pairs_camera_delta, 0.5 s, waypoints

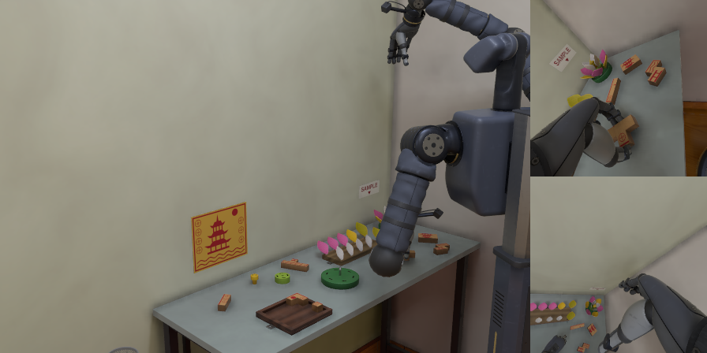R 439 -380 1899, 2 97 26, -20 -25 95, 96, tips 15 -12 123, 21 106 124, 4 106 125, -13 107 122, -28 104 102. L 483 259 1990, 2 97 26, -10 26 -96, 42, tips 15 -17 124, 24 -74 125, 7 -74 125, -10 -41 63, -21 -39 58. Base. Camera 1509, -2 -97 -26

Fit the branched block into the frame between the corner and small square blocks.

R: position x=+0 y=+0 z=+0 | L: position x=-76 y=-75 z=-19 rotation rx=+0.0 ry=-10.8 rz=-2.9 grip=-15 thumb thumb_x=+1 thumb_y=-17 thumb_z=-3 index index_x=-1 index_y=+11 index_z=-2 middle middle_x=-1 middle_y=+10 middle_z=-3 ring ring_x=+0 ring_y=+0 ring_z=-5 little little_x=+0 little_y=+0 little_z=-4 | base forward=+0 left=+0 turn_left=+0.0
